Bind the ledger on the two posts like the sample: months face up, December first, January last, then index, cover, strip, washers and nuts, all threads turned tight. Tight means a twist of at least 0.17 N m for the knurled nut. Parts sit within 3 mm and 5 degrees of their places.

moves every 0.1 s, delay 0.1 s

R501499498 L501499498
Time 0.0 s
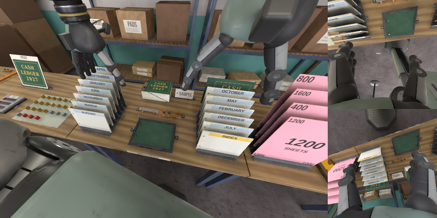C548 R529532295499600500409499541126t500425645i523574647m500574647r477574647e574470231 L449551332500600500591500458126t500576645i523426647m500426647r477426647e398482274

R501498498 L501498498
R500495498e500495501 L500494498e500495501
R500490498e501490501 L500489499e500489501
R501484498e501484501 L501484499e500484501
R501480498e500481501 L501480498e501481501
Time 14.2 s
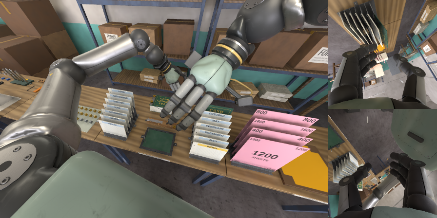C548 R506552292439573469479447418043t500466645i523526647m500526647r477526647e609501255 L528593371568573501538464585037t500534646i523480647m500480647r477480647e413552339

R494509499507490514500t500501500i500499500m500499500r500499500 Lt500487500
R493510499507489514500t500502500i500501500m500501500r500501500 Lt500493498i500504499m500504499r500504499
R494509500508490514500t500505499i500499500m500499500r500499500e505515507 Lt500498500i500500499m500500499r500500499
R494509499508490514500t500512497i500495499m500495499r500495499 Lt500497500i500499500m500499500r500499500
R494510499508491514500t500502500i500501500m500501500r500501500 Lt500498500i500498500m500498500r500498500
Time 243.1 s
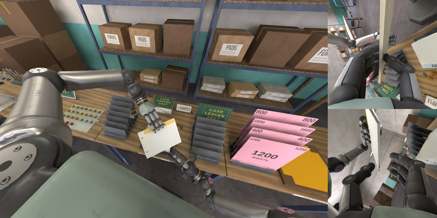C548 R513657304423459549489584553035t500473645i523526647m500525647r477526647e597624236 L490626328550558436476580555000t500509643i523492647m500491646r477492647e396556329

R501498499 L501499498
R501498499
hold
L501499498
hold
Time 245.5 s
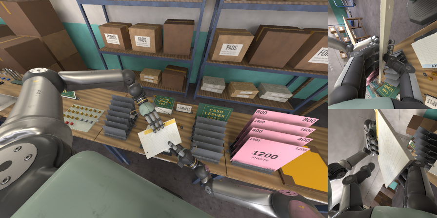C548 R507641314424456547487582556035t500473645i523526647m500525647r477526647e601616247 L491626328550558436476580555000t500509643i523492647m500492646r477492647e396556329

R501499498
Rt500509500i500499500m500499500r500499500
Rt500519497 Lt500485494m500516491r500517491
Rt500525491
Rt500524489
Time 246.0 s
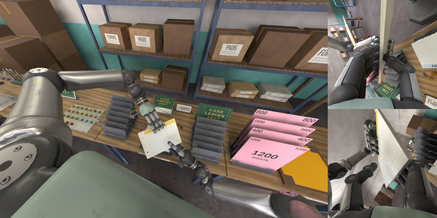C548 R507641314424456547487582556025t500482644i523525647m500525647r477525647e601616247 L491626328550558436476580555000t500509643i523492647m500492646r477492647e396556329

Rt500522488
Rt500519490
Rt500515491
Rt500512493 Lt500483492m500515492
Rt500514493i500499500r500498500
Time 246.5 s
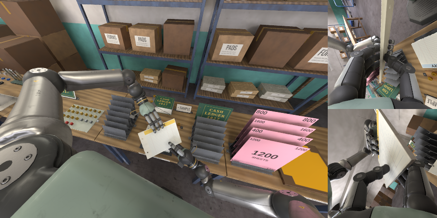C548 R507641314424456547487582556000t500509632i523526647m500526647r477526647e601616247 L491626328550558436476580555000t500510644i523493647m500493645r477493647e396556329

Ri500497500m500497499r500496499
Rt500513492i500494499m500494498r500493498
Rt500514487i500490497m500490497r500489497
Rt500510492i500486497m500487497r500486497
Rt500504495i500485496m500485496 Lt500487494i500512493m500511494r500512494
R501500498 L501500498t500496498i500504498m500504498r500504498
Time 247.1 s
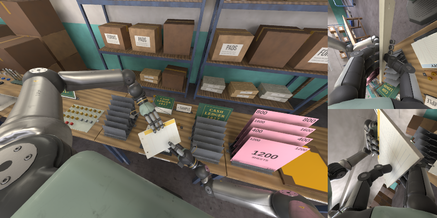C548 R507641314424456547487582556000t500512632i523529647m500529647r477529648e601616247 L491626328550559436476580555000t500510644i523493647m500493646r477493647e396556329

R501501497 L502501497t500501500i500499500m500499500r500499500
R502503496 L502503495
R502504495 L502503495t500501500i500499500m500499500r500499500
R503505493 L501500497
R503507493 L500495501t500503500i500497500m500497500r500497500
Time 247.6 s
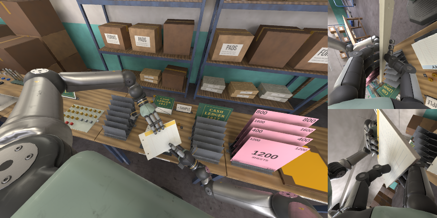C548 R508643313424456547487582556000t500510632i523527647m500527647r477527648e600617246 L491627327550558436476580555005t500513644i523490647m500490646r477491647e396557329

R502508495499502500500 L501489507501501500500t500507500i500492500m500493500r500492500
R499508498496504499500 L506484513504502500500t500509500m500492500r500491499
R496509504492507499500 L519484517508503501500t500507501i500494500r500493500e520485514
R493509509489510499500 L532487519512505502500t500503501e532485519
R491508512488512498500 L543489519515507503500e542486524
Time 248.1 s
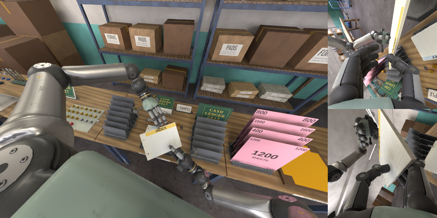C548 R508648313427461557493587550000t500508633i523526647m500526647r477526647e600619243 L497621334547564439478575562020t500520645i523483647m500483646r477483647e401553332

R491508513487513497500 L548491519517507503500t500499500m500499501e548484521
R491507513486513498500 L549492519518507502500
R489508513486513498500 L549492519518507502500
R489507514487513497500 L548491518517507502500
R488507514486513497500 L549491518518507503500
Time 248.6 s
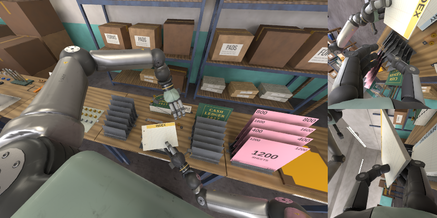C548 R502653322443481580506596527000t500509633i523526647m500526647r477526647e597621242 L522617345536582456486552584021t500520645i523482647m500481647r477482647e425544342

R489507514486513498500 L548492519518507503500
R489508514486513498500 L549493519518508502500
R489507515487513498500 L548497519517508502500
R490507515487512498500e477507507 L545500517516507502500
R490508514488511498500 L538502514514505501500
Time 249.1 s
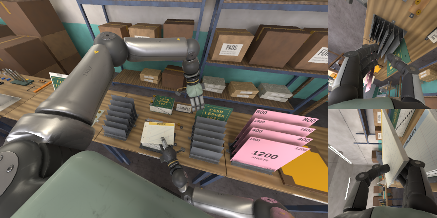C548 R496659331464506593513599499000t500508633i523526647m500526647r477526647e588626242 L548615357527594479498522597021t500520645i523482647m500482647r477482647e456534343

R490509512489510498500 L529503511512504501500
R493512507492507498500 L514503506
R496512503496504499500 L503500501
R498510501
R499505500
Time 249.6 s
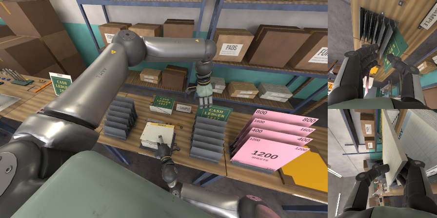C548 R493665336478521595515597482000t500508633i523526647m500526647r477526647e577629244 L558617361525596491502509600021t500520645i523482647m500482647r477482647e471532339

R500502498
R500500498
hold
hold
hold
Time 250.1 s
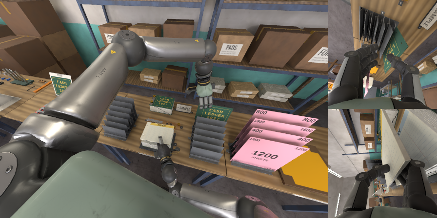C548 R493666336477521595515597482000t500509633i523526647m500526647r477526647e576629244 L558617361525596491502509600021t500520645i523482647m500482647r477482647e471532339

hold
hold
R499499499
hold
hold
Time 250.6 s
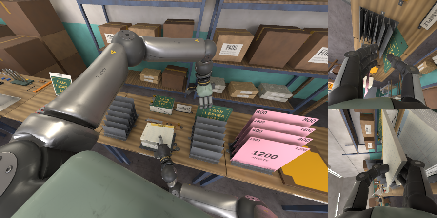C548 R493666336477521595515597482000t500508634i523525647m500526647r477526647e576629244 L558617361525596491502509600021t500520645i523482647m500482647r477482647e471532339

R500499499
hold
R500499499501500500500 L503500500502501500500
R501501499502500501500 L510501503504502500500
R502504498503500502500 L522502507508503501500
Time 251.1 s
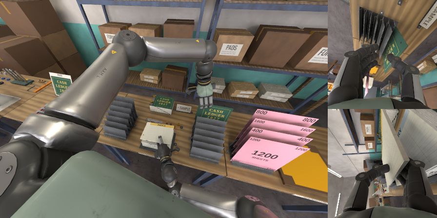C548 R493667337477520595515597483000t500508633i523526647m500526647r477526647e576630244 L559617362525596492503507600021t500520645i523482647m500482647r477482647e472532339

R502506498504500502500 L535503512512505502500
R502506498504500501500 L543505515515506502500
R502504498 L544506516516507502500
R501502498501499501500 L536507513514506502500
L526507510510504501500
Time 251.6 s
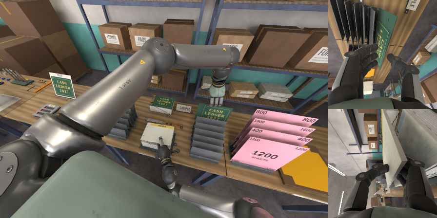C548 R494670336477515596513598488000t500508633i523525647m500526647r477526647e573631243 L578620370522597512514485598021t500520645i523482647m500482647r477482647e493534329

L515506506507502500500
L506503503504501500500
L501501501
hold
hold
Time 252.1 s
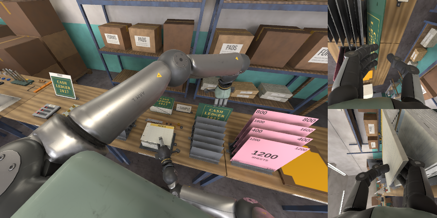C548 R494670336476515596512599488000t500508633i523526647m500526647r477526647e574631242 L585623373521596519517477596021t500520645i523482647m500482647r477482647e505539322

L498499498
hold
L498502499
R499500500 L498507499
R499501500500501499500 L498514498
